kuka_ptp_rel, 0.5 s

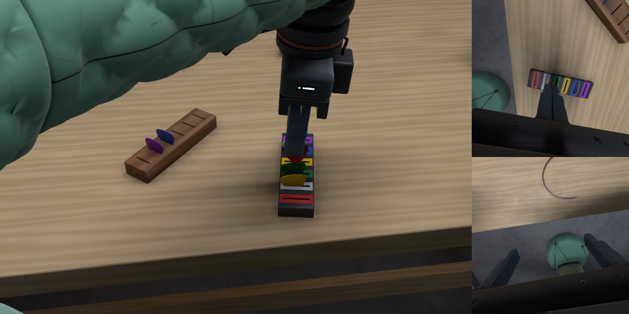R joints 104 23 -83 108 -74 97 -93, 638 71 218, 0 0 -100, 0 -100 0, 110. L joints 120 58 -122 109 98 -81 119, 740 378 72, 3 7 -100, 96 -29 0, 0. Torso joints 479. Camera 250 528 463, 77 -13 -63, -19 -98 -3

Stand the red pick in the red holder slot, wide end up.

R: PTP_REL {A1 0.03, A2 -0.03, A3 0.06, A4 -0.17, A5 0.08, A6 0.07, A7 -0.15}
L: PTP_REL {A1 0.15, A2 1.79, A3 -1.49, A4 3.70, A5 -3.22, A6 -0.03, A7 2.29}
SET_torso({t1 -1.6})
